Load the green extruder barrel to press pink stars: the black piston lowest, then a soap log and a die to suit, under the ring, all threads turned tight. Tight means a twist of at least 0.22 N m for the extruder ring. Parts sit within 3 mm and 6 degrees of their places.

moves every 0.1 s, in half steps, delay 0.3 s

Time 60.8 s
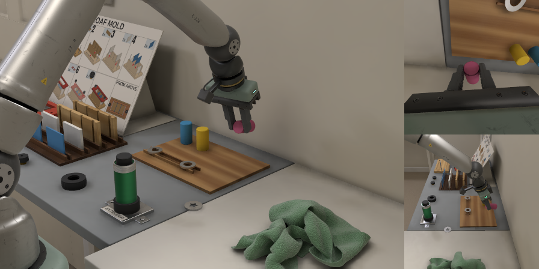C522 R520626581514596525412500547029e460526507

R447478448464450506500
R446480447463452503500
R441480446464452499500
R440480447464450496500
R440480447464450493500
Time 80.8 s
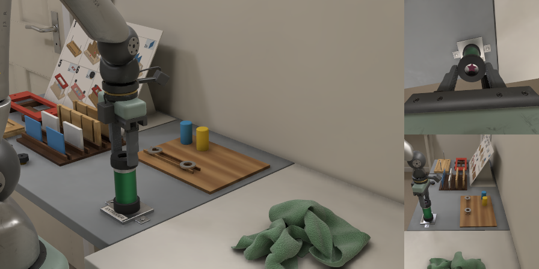C522 R461624529500600500559500419053e427503473

R500502500500602500500
R500502500500602500500
R500502500500604500500
R500502500500604500500
R500502500500604500500
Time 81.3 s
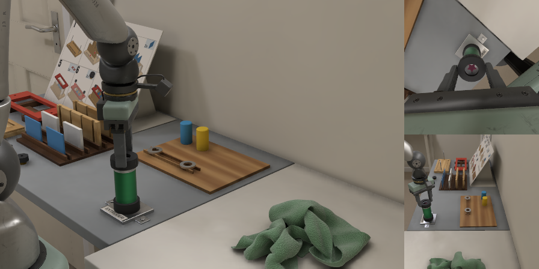C522 R461624529500600500474500403053e426503473

R502502501500602500500
R502502501500602500500
R502502501500604500500
R502502501500604500500
R502502501500604500500
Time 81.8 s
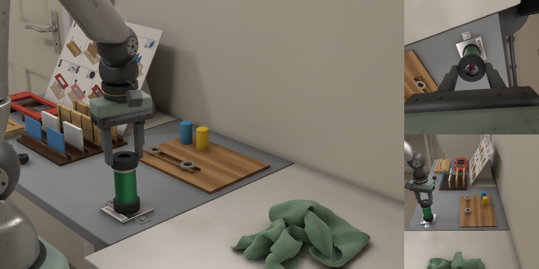C522 R461624529500600500406500467053e426503473

R502502501502602501500
R502502501500602500500
R502502501500602500500
R502502501500604500500
R502502501500604500500
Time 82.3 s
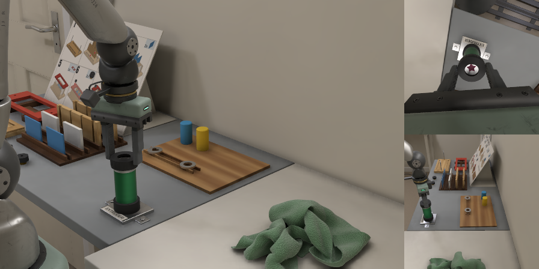C522 R461624529500600500420500560053e426503474

R502502501501604498500
R502502501501602498500
R503502500500602500500
R503502500500604500500
R503502500500604500500
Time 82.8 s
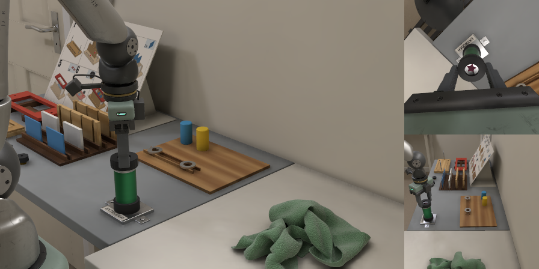C522 R461624529500600500504500600053e426503474

R503502500500604500500
R503502500500604500500
R503502500500602500500
R503502500500602500500
R503502500500602500500
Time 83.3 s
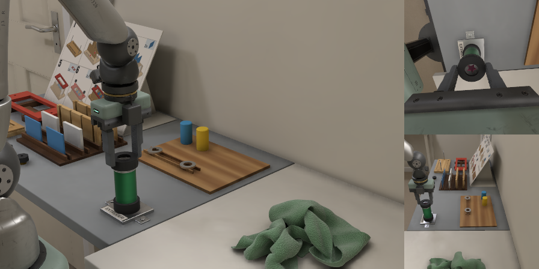C522 R461624529500600500585500553053e426503474

R501502498500590500500
R501502498500572500500
R501502498500542500500
hold
hold
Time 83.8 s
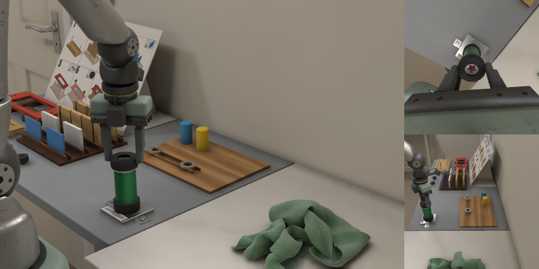C522 R461624529500600500596500471053e425503474

R501502498500500500511
hold
hold
hold
R499498502500494500500
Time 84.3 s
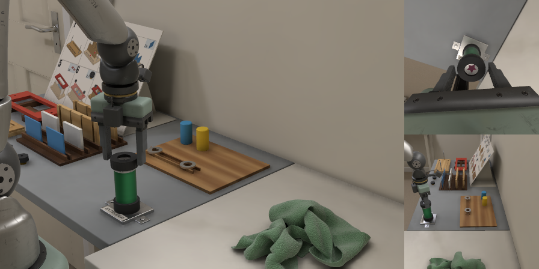C522 R461625529500600500594500465064e425504474

R499498502500456500500
R500500500500416500500
R501500498500398500500
R500500500500396500500
R500500500500396500500
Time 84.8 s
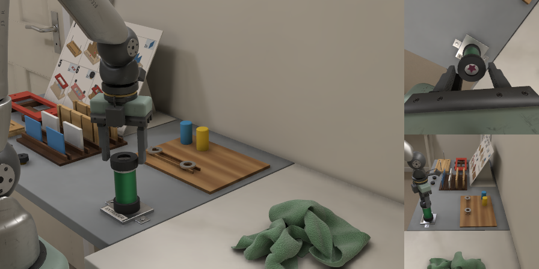C522 R461624529500600500600500497064e425503474

R502500501500394500500
R500500500500394500500
R500500500500394500500
R500500500500396500500
R500500500500396500500
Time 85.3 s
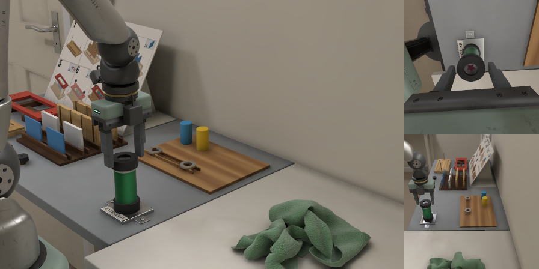C522 R461624529500600500556500583064e426504474

R500502500500394500500
R500500500500394500500
R500500500500396500500
R500500500500396500500
R500500500500394500500
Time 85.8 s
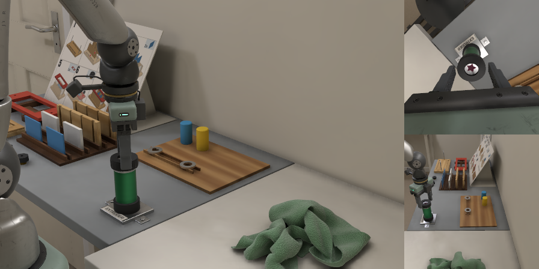C522 R461625529500600500460500592064e426504474

R500500500500394500500
R500500500500396500500
R500500500500396500500
R500500500500394500500
R500500500500394500500
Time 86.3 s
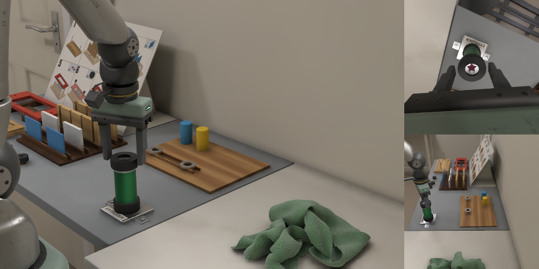C522 R461625529500600500401500516064e426504474

R500500500500396500500
R500500500500402500500
R500500500500434500500
R500500500500470500500
R500500500500490500500
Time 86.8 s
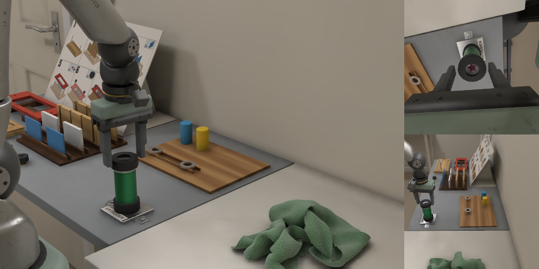C522 R461625529500600500432500427064e427504474

hold
hold
R500500500500500500460
R500500500500500500460
R500500500500500500460
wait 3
R502500501500500500490
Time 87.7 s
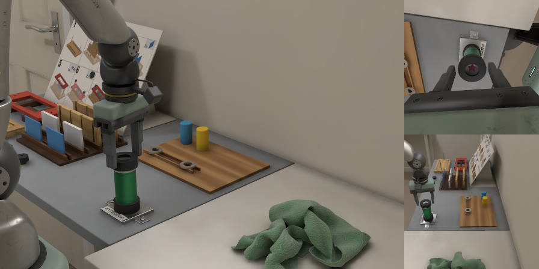C522 R461625529500600500443500418064e427504474

R502500501501500498490
R502500501501508498490
R502500501500542500500
R502500501500580500500
R502500501501598498500
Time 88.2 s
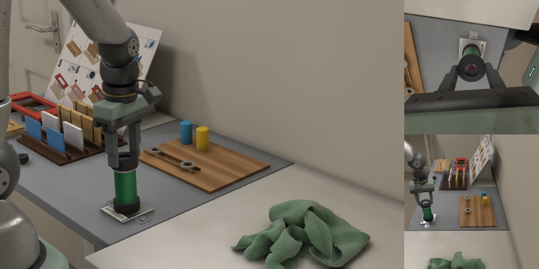C522 R461625529500600500442500418053e427504474

R502500501501602498500
R502500501500602500500
R502500501500600500500
R502500501501600498500
R502500501501600498500
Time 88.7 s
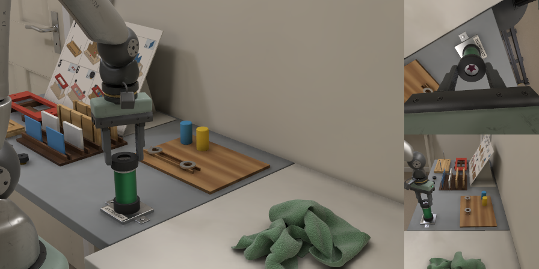C522 R461625529500600500401500483053e426504474

R502500501500602500500
R502500501500600500500
R502500501500600500500
R502500501500600500500
R502500501498600499500
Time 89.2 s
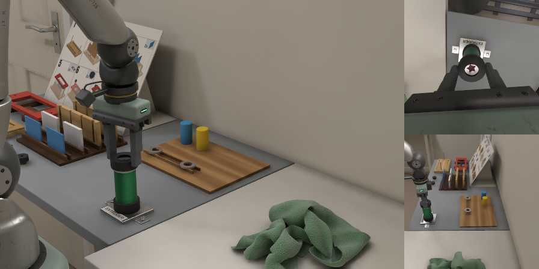C522 R461625529500600500429500571053e426504474

R502500501498600499500
R503500500498600499500
R503500500500600500500
R503500500500600500500
R503500500498600499500
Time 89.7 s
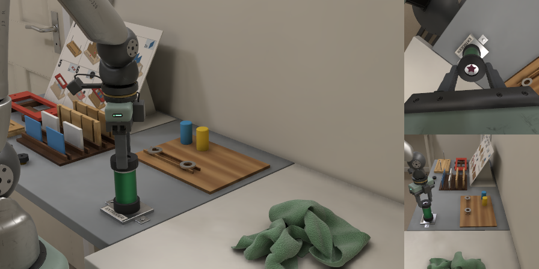C522 R461625529500600500517500599053e426504474

R503500500498600499500
R503500500500600500500
R503500500500600500500
R501500498500598500500
R501500498500588500500
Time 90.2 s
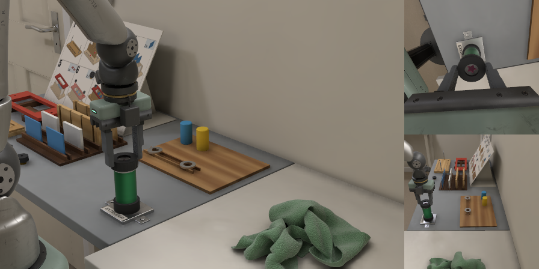C522 R461625529500600500590500543053e425504475

R501500498500570500500
R501500498500540500500
hold
hold
R500500500500500500511
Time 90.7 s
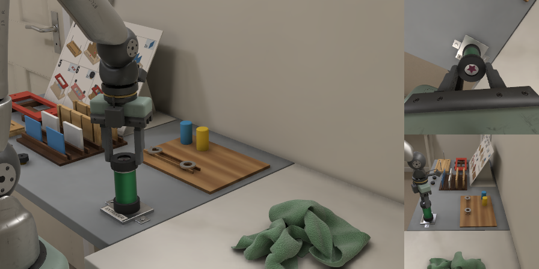C522 R461625529500600500594500467053e425504475

hold
hold
hold
R501500498500492500500
R500500500500454500500
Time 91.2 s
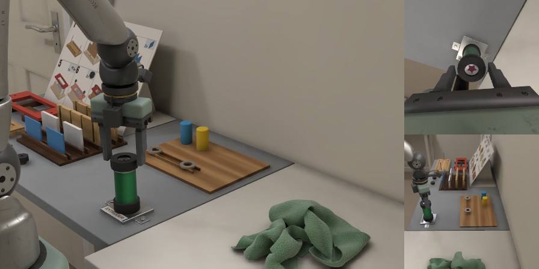C522 R461625529500600500593500464064e425504475

R500500500500416500500
R500500500500398500500
R500500500500396500500
R500500500500396500500
R500500500500394500500
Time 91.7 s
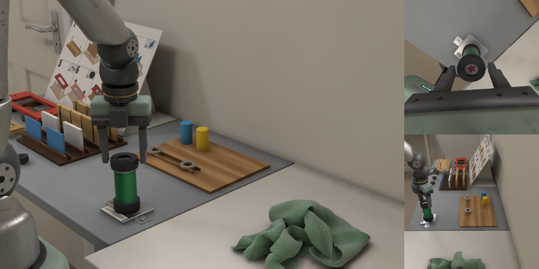C522 R461625529500600500599500517064e425504475

R500500500500394500500
R500500500500396500500
R500500500500396500500
R500500500500394500500
R500500500500394500500
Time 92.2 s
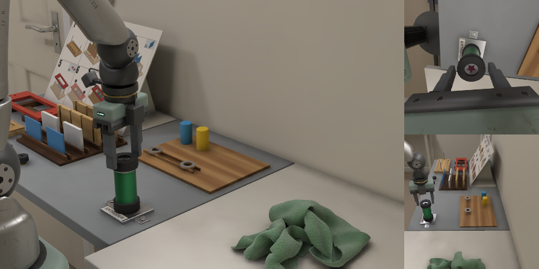C522 R461625529500600500539500592064e426504474

R500500500500396500500
R500500500500396500500
R500500500498394499500
R500500500498394499500
R500500500500396500500
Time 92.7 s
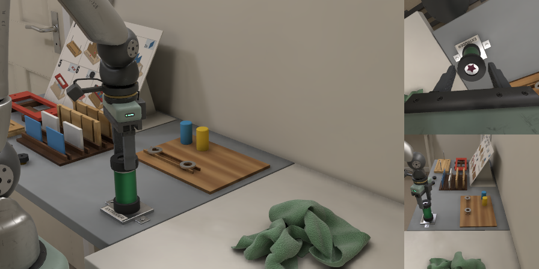C522 R461625529500600501443499582064e426504474

R500500500500396500500
R500500500500396500500
R500500500500396500500
R500500500500394500500
R500500500500394500500
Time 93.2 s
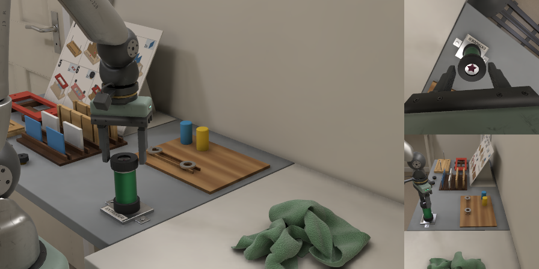C522 R461625529500600500400500496064e426504474

R500500500500402500500
R500500500500434500500
R500500500500470500500
R500500500500490500500
hold
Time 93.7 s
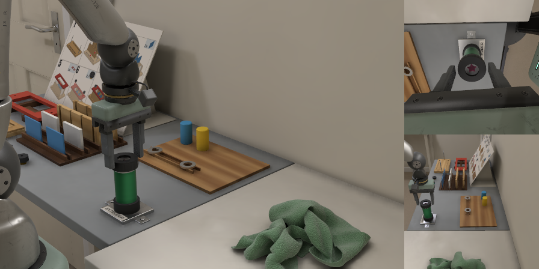C522 R461625529500600500439500421064e427504474

hold
R500500500500500500460
R500500500500500500460
R500500500500500500460
R502500501500500500490
R502500501500508500490
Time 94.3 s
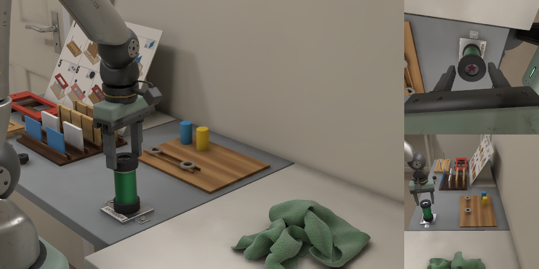C522 R461625529500600500443500418053e427504474

R502500501500542500490
R502500501500580500500
R502500501500598500500
R502500501500602500500
R502500501500602500500
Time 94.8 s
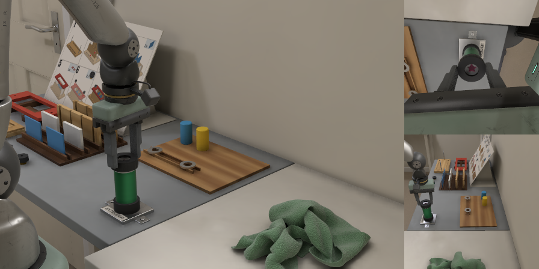C522 R461625529500600500427500432053e426504474

R502500501500602500500
R502500501500600500500
R502500501500602500500
R502500501500602500500
R502500501500602500500
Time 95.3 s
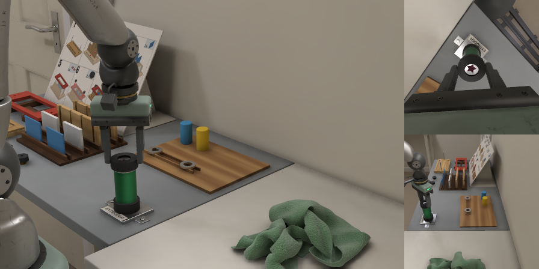C522 R461625529500600500402500520053e426504474

R502500501500602500500
R502500501500602500500
R502500501500600500500
R502500501500600500500
R502500501500602500500
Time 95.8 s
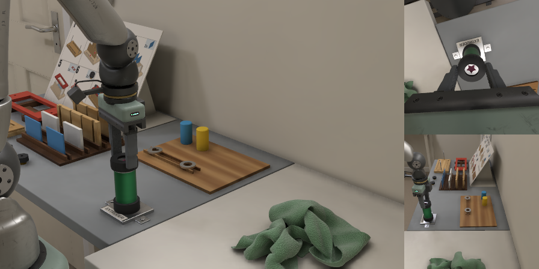C522 R461625529500600500461500592053e426504474

R503500500500602500500
R503500500500600500500
R503500500500600500500
R503500500500600500500
R503500500500602500500
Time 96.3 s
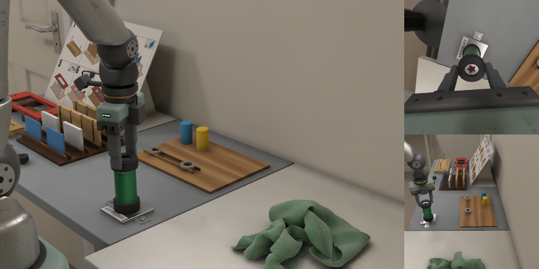C522 R461625529500600500552500585053e426504475

R503500500500602500500
R503500500500598500500
R500500500500586500500
R500500500500572500500
R500500500500542500500
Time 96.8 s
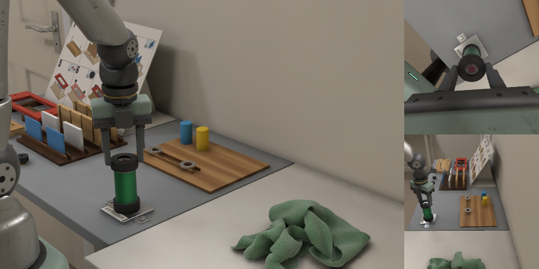C522 R461625529500600500600500507053e425504475

hold
hold
R500500500500500500511
hold
hold
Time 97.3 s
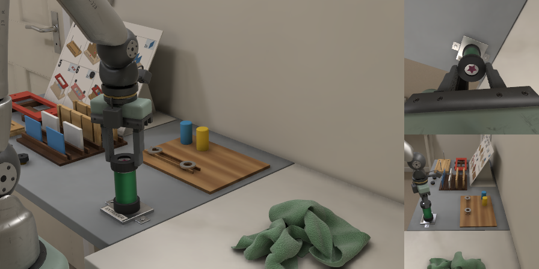C522 R461625529500600500593500464053e425504475

hold
R500500500500492500500
R500500500500456500500
R500500500500418500500
R501500498500400500500
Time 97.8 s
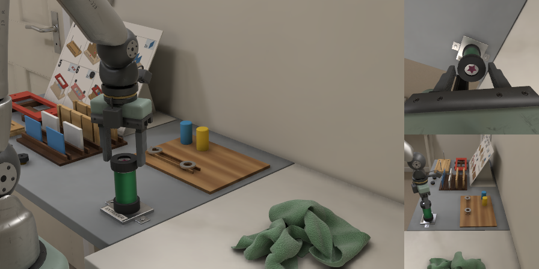C522 R461625529500600500594500465064e425504475

R501500498500396500500
R500500500500396500500
R500500500500396500500
R500500500500396500500
R500500500500396500500
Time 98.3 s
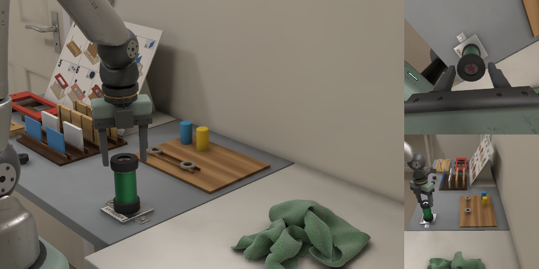C522 R461625529500600500590500544064e425504475

R500500500500396500500
R500500500500396500500
R499500502498396499500
R500500500498396499500
R500500500500396500500
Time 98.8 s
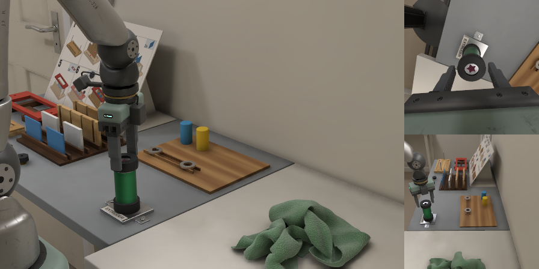C522 R461625529500600500512500599064e426504475

R500500500500396500500
R500500500500396500500
R500500500500396500500
R500500500500396500500
R500500500500396500500
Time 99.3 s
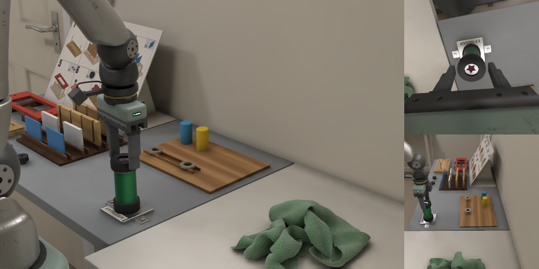C522 R461625529500600500423500564064e426504474

R500500500500396500500
R500500500500396500500
R500500500500396500500
R500500500500402500500
R500500500500434500500
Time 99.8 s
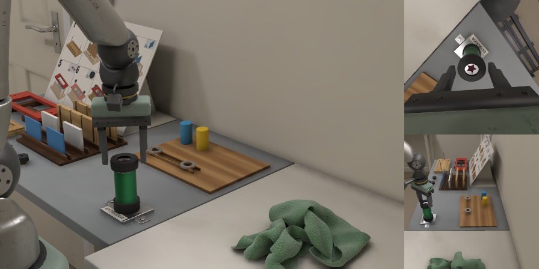C522 R461625529500600500404500471064e426504474

R502500501500470500500
hold
R500500500500498500500
hold
R500500500500500500460
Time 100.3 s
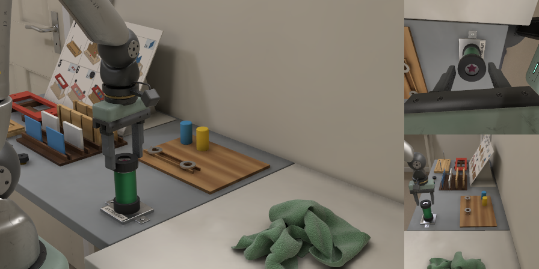C522 R461625529499600500439500421064e427504474

R500500500500500500460
R500500500501500498460
R502500501501500498490
R502500501501524498490
R502500501501564498490
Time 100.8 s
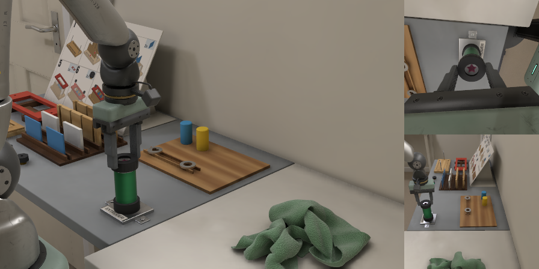C522 R461625529499600500439500421053e427504474

R502500501500592500500
R502500501500600500500
R502500501500600500500
R502500501500600500500
R502500501500600500500
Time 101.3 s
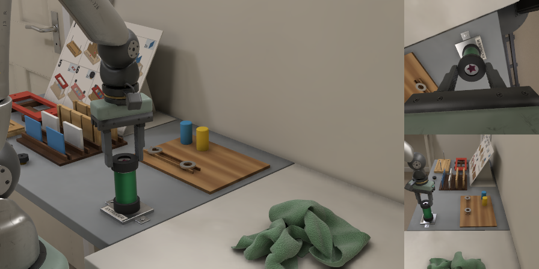C522 R461625529499600500405500470053e426504474

R502500501500602500500
R502500501500602500500
R502500501500600500500
R502500501500600500500
R502500501500602500500
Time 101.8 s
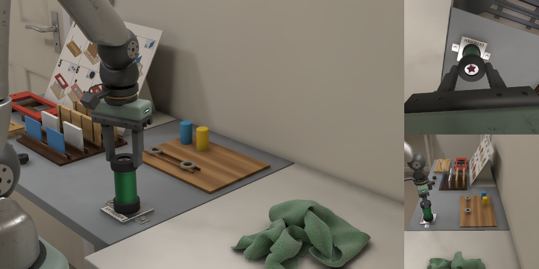C522 R461625529500600500421500561053e426504475

R502500501500600500500
R502500501500600500500
R502500501500602500500
R502500501500602500500
R502500501500600500500
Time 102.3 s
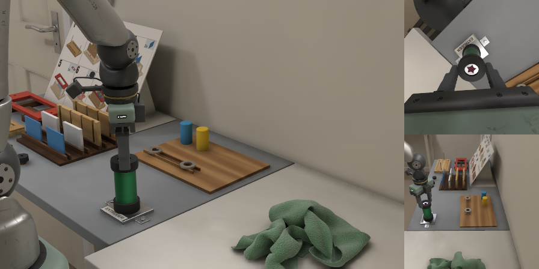C522 R461625529500600500504500600053e426504475

R502500501500600500500
R502500501500602500500
R502500501499602502500
R502500501499588502500
R502500501500562500500
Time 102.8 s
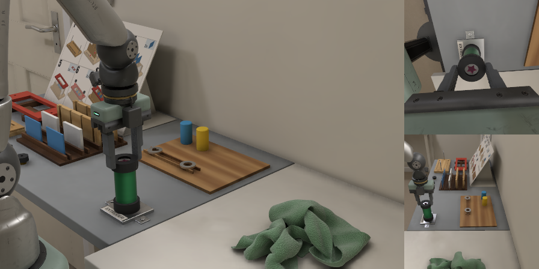C522 R461626529500600500584500554053e425504475

R502498501500546500500
R502498501500542500500
R502498501500542500500
R502498501500540500500
R502498501500540500500
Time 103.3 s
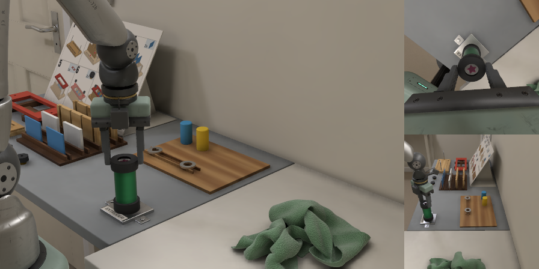C522 R461626529500600500600500496053e425504475

R502498501502542501500
R501498498500536500500
R501500498
hold
hold
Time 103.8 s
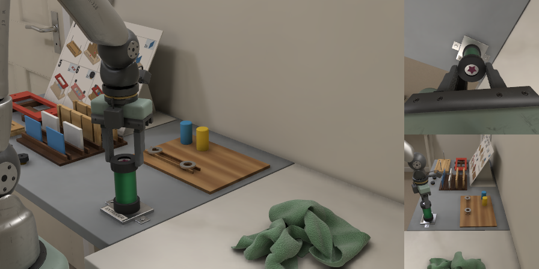C522 R461625529500600500592500462053e425504475

R502500501500502500519
hold
hold
hold
R498486499
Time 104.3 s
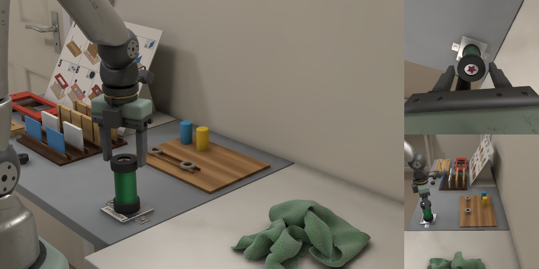C522 R462625529500600499592500460072e425504476

R498462499
R500436500
R500418500
R500420500
R500436500
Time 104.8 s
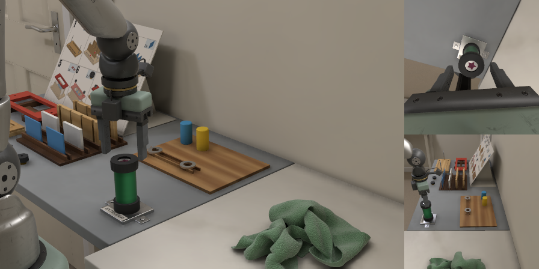C522 R461617529500600500591500460072e422503470

R500460500
R500482500
hold
hold
hold
